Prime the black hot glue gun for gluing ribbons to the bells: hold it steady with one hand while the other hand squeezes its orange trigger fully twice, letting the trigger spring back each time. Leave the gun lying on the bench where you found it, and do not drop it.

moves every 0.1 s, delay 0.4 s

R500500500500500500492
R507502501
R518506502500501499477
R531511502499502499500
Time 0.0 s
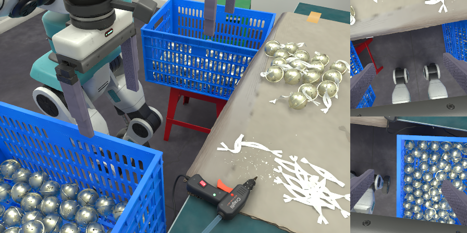C544 R470596354500600500454500411128e397544354 L527593435500600500454500411128e527538509

R539514503499502499486
R543517504499502498500
R543519503499502498486e536496505
R540523502499502498500e535498506
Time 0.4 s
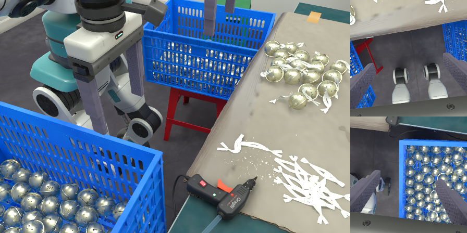C544 R476598354501600500453500412105e400543354 L527593435500600500454500411128e527538509

R538528502499502498491
R533533502499503497500
R527538501499503497500
R521542500499502498500
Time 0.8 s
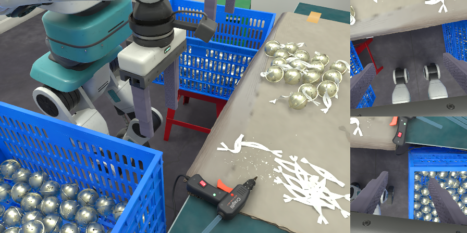C544 R494606356502600498450500413077e416540356 L527593435500600500454500411128e527538509

R515544499499502498500
R509543499499502498500e510512500
R505539499499502498500e506512499
R503532500499501498500e503515497
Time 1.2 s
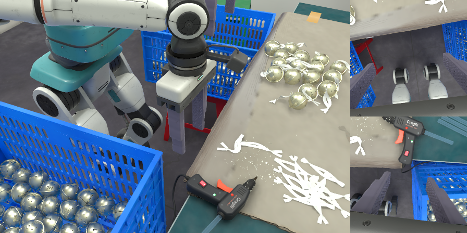C544 R508621357504600497447500415068e429544358 L527593435500600500454500411128e527538509

R501524499499501498500e500518495
R500514499
R500505500
hold
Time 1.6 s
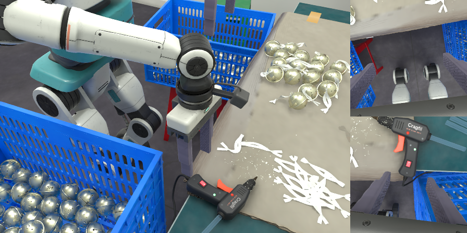C544 R512639357506600496445500417068e435550358 L527593435500600500454500411128e527538509

hold
R500502500500500500497
R500510500
R500520501
R500531501500500500497
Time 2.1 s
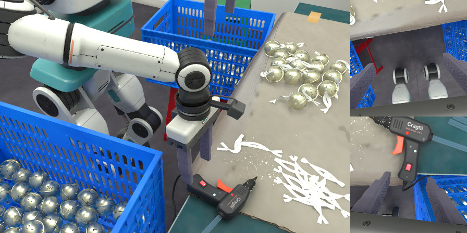C544 R512645356507600495444500417068e435555357 L527593435500600500454500411128e527538509

R500535501
R500529500
R500519500
R500509500
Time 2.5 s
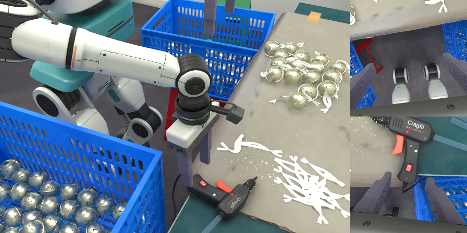C544 R512649357507600495444500417065e436557357 L527593435500600500454500411128e527538509

hold
hold
R500499500500500500460
R501499500500500500460
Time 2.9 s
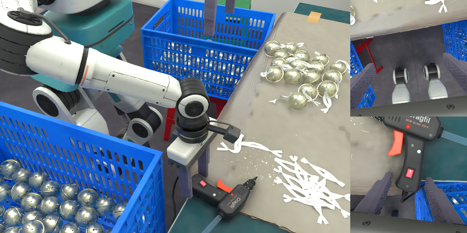C544 R512662357507600495444500417062e439563357 L527593435500600500454500411128e527538509

R501500500500500500460
hold
R499500500500500500460
R500500500500500500490
R500500500500500500490
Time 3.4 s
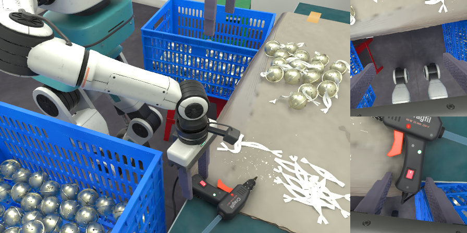C544 R512662357507600495444500417062e439564357 L527593435500600500454500411128e527538509

R500500500500500500490
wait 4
R504494503498498497500 L499505493498498499494
R509486506495495493500 L498510485497496499484
R513479508492492490500 L498514479495495498500
R515475510490491489500 L497517475494494498474
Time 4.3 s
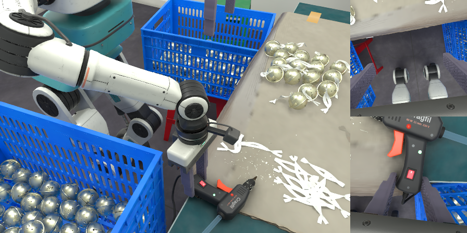C544 R512662357507600495444500417046e439564357 L527593435500600500454500411128e527538509

R516474511490490488500 L497519473494493498500
R516474512490490488500 L497518472493493498490
R514476514490490488500 L497518473493494497500
R513480519490490488500 L497518473493494497494
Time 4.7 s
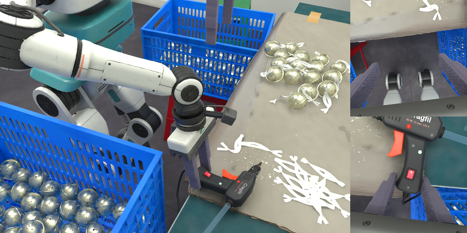C544 R516656360519597487452498412046e436560356 L527598427502600494460496409103e527540506

R508488523490490488500e494503497 L497518473493493498500
R503494527490490487500e494515495 L498518473493493498500
R499499527490490487500e495519495 L498519474493493497500
R498502527490490488500e498518496 L498520475493493497500
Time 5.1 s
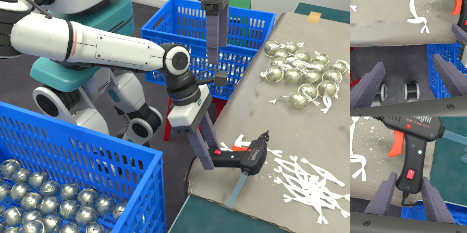C544 R523645366539589477465491407046e433554356 L525607415507599485469488406086e526544501

R498503525491490489500e502517499 L499519477494494498500
R498503523492491490500e504515500 L499516480495495498500
R499502518494493492500e505511501 L499513485496496498500
R499500513496495494500e507503503 L499510490496497499500
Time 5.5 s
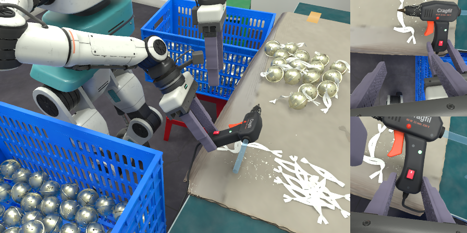C544 R523643377559576471477482404046e431559354 L524615403513596477479480404086e524548495

R500500507 L500505496
L500501499
R500499500500500499500
hold
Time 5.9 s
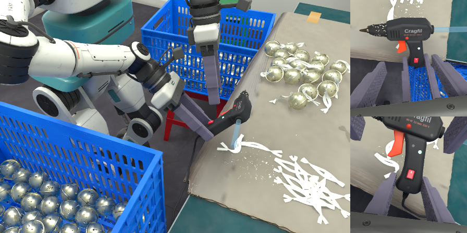C544 R522645386571564471485474405046e433565354 L524622395517594471486474405086e521552489

hold
hold
L501509497
L503519493
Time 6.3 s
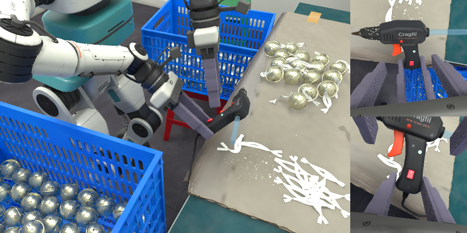C544 R522645388573562472486473405046e434565355 L524623395518594470486472405086e521552489

L505528489501500500500
L506531488
L504526491
L503517495
R500499500 L502508498
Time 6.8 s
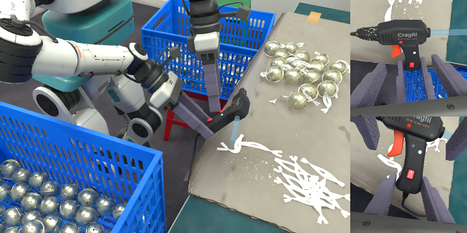C544 R522645388573562472486473405046e434565355 L525627393517594470486472405086e521555487

hold
L500500500
L500500500500500500460
L500500500500500500460
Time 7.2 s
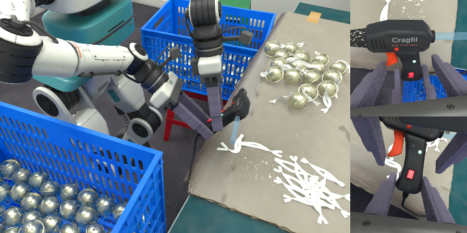C544 R522645387573562472486473405046e434565355 L527638389517594471486473405086e518562483

L499500500500500500460
L499499499499500500460
L499498499500501500490
L500499500500501500490
L499499500500501500490
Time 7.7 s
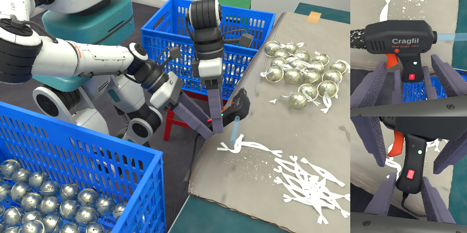C544 R522645387573562471485473405046e434565355 L527639389518594472486474404074e518563483

L500499501501501499490
L500499501501501499490
L500499501501501500490
hold
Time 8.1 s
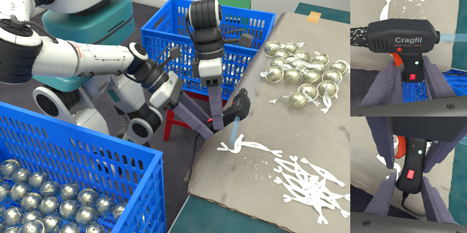C544 R522645387573562471484474405046e434565355 L527639389518594471487472405048e519563483

hold
hold
hold
L500498501
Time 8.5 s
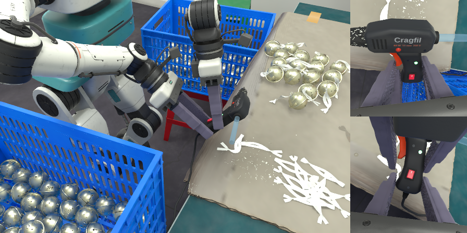C544 R522645387573562471485474405046e434565355 L527639389518594471488473405047e519563483

hold
hold
L500498501501502499539
hold
hold
L500499501501501500500
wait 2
R501498500499500499500
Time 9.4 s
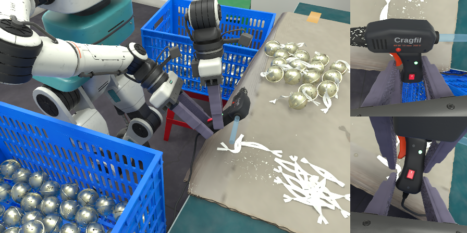C544 R522644387573562471484474405046e434565355 L527639389518594471487472405047e519563483

hold
hold
L499500501500500500460
L500500501500500500460
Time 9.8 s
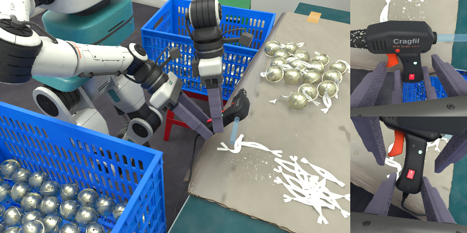C544 R522645387573563472486473405046e434565355 L527638389518594471487473405086e519562483

L501500500500500500460
hold
L499500500500500500460
L498499498499501500460
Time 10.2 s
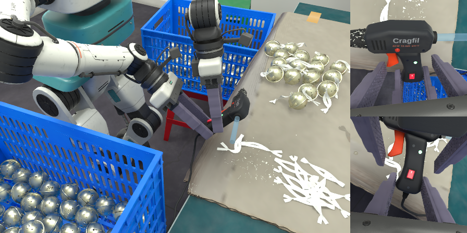C544 R522645387573562471486473405046e434565355 L527638389518594471486473405086e519562483

L499500500500501500490
L500500501501501500490
L500499501501501500490
L499499501501501499490
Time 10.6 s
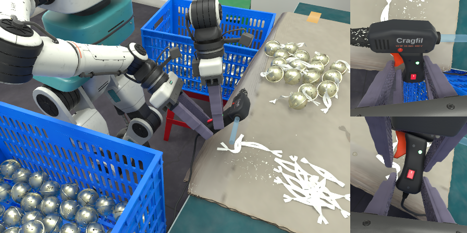C544 R522645387573562470484474405046e434565355 L527638389518594471487473405050e519562483

hold
hold
hold
hold
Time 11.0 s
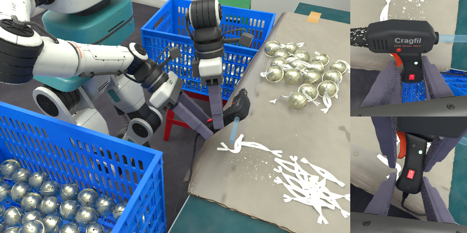C544 R522645387573562471485473405045e434565355 L527639389518594471487473405047e519563483

hold
L500500501501502500539
hold
hold
L497498498500501500500
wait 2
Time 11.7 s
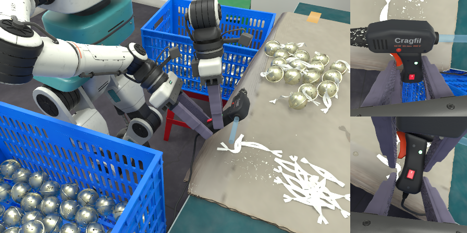C544 R522645387573562470484473405045e434565355 L527639389518594471487473405050e519562483

L499495502
L497485505
L496473508
L494465512
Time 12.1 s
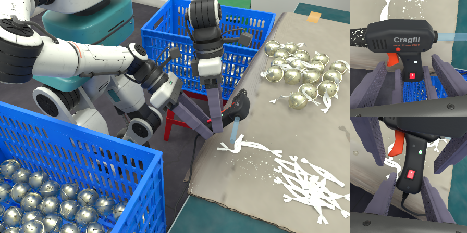C544 R522645387573562471486472405045e434565355 L527638389518594471486473405086e519562483

R500500497502501501500 L495463517
R500500490504504504500e492500497 L498466523
R500499482506507507500e489499496 L501472527e510478526
R500499476508509510500e492491498 L503478528
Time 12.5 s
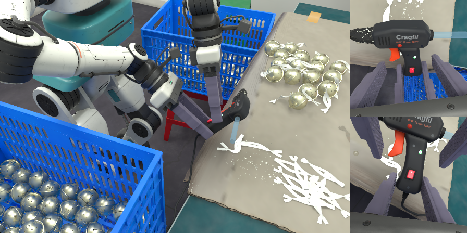C544 R522645387573562471486473405045e434565355 L525630392518594471486473405086e520558485

R500499474510509511500 L504483525
R500499474510510510500 L503488520
R499500474510510510500 L502492512
R497502475510510511500
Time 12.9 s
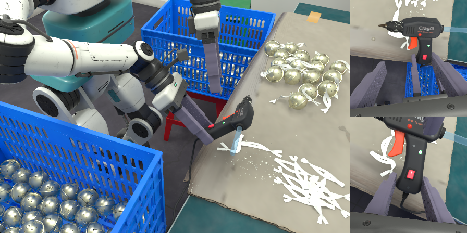C544 R522645382564571471480478404045e431565354 L525616402518594471486473405086e524548495

R495505476509510511500
R492511478509510511500
R490516482510510511500
R487519487510510510500
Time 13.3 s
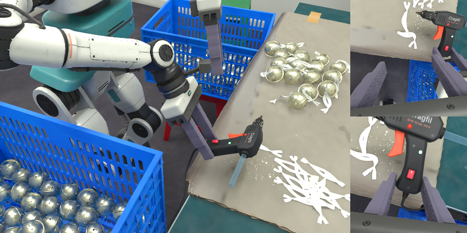C544 R522645370546585475469489406045e430559354 L526611410518594471486473405086e527544503

R486520490509510510500
R487519491508509510500
R490515493506507508500
R492511495505505506500
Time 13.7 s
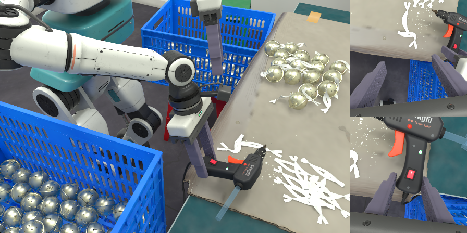C544 R518651361526595484456496410045e432559355 L526611410518594471486473405086e527544503

R495508497503503503500
R498507499
R500505500
R500502500500500500500
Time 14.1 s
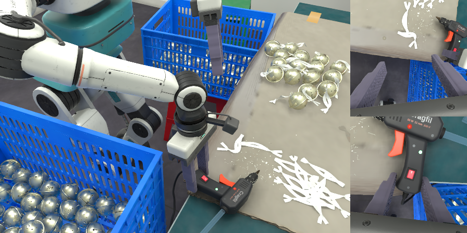C544 R513659357510599493446499416045e436564356 L526611410518594471486473405086e527544503

hold
hold
R500500500
hold
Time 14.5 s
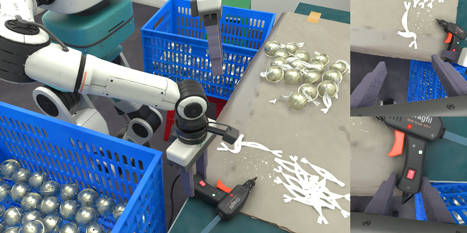C544 R512662357508600495444500417045e437566356 L526611410518594471486473405086e527544503

hold
L500501500
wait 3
R500500500500500501519
hold
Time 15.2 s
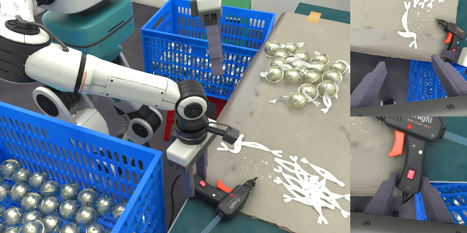C544 R512662357508600495444500417045e437566356 L526611410518594471486473405086e527544503

hold
hold
hold
hold
R500494500
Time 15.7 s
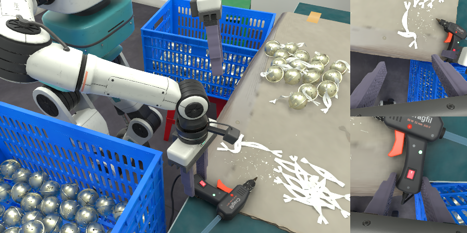C544 R512662357507600495444500417045e438566356 L526611410518594471486473405086e527544503

R500484500
R501472500
R501462501e495481500
R502458501e496480501
